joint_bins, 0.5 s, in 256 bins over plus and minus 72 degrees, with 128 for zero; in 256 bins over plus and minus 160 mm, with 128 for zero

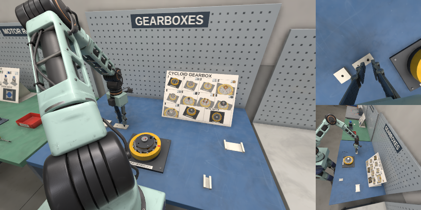R joints -49 50 -28 95 32 43 23, 494 254 60, 0 0 -100, -30 -96 0, 24. Torso joints 441. Base. Camera -72 -148 584, 80 25 -54, 28 -96 -3

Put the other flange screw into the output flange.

130 132 131 127 130 124 127 44 128 128 128 128
